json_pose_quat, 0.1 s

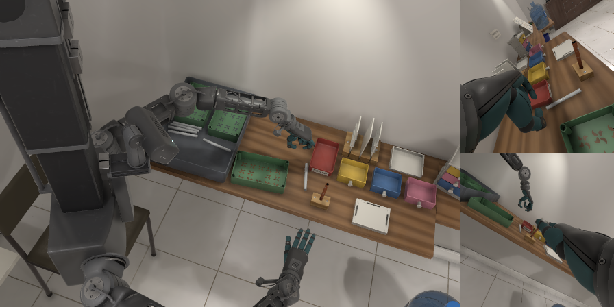R 630 -141 106, 29 37 -88, 51 72 47, 30, tips 56 104 74, 27 144 97, 4 153 102, -18 145 97. L 774 307 124, 5 -1 -100, -96 27 -5, 12, tips 18 -28 106, 18 -66 108, 6 -44 74, -10 -40 66. Base. Camera 215 -718 1500, 16 59 -79, 98 -18 6
{"right": {"position": [0.630, -0.141, 0.106], "rotation": [0.083, 0.296, 0.924, 0.228], "gripper": 0.030, "thumb": [0.056, 0.104, 0.074], "index": [0.027, 0.144, 0.097], "middle": [0.004, 0.153, 0.102], "ring": [-0.018, 0.145, 0.097]}, "left": {"position": [0.774, 0.307, 0.124], "rotation": [0.015, -0.603, 0.797, -0.020], "gripper": 0.012, "thumb": [0.018, -0.028, 0.106], "index": [0.018, -0.066, 0.108], "middle": [0.006, -0.044, 0.074], "ring": [-0.010, -0.040, 0.066]}, "base": [0.000, 0.000, 0.000]}

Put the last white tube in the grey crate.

{"right": {"position": [0.630, -0.140, 0.105], "rotation": [0.083, 0.295, 0.924, 0.227], "gripper": 0.029, "index": [0.027, 0.143, 0.097], "middle": [0.005, 0.154, 0.102]}, "left": {"position": [0.774, 0.308, 0.124], "rotation": [0.016, -0.603, 0.797, -0.020]}, "base": [0.000, 0.000, -0.080]}
